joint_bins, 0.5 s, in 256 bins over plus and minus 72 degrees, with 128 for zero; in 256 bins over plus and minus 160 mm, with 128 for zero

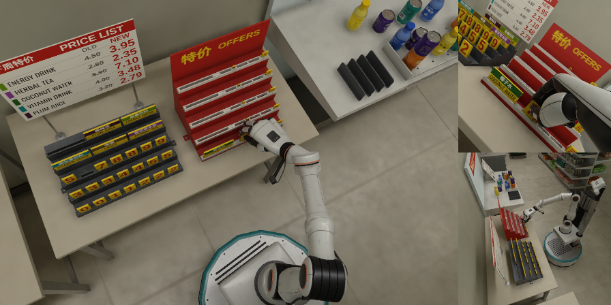R joints 43 -6 128 68 48 -120, 556 -210 61, 41 2 -91, 91 10 41, 0, tips 26 76 169, 30 98 181, 5 90 183, -13 47 95, -28 47 89. Torso joints 262. Base. Camera 223 278 1353, 24 -28 -93, -58 -81 9

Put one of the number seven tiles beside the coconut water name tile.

128 129 129 130 128 126 0 128 121 131 128 132 129 128 133 129 128 128 128 128 128 128 128 128 128 128
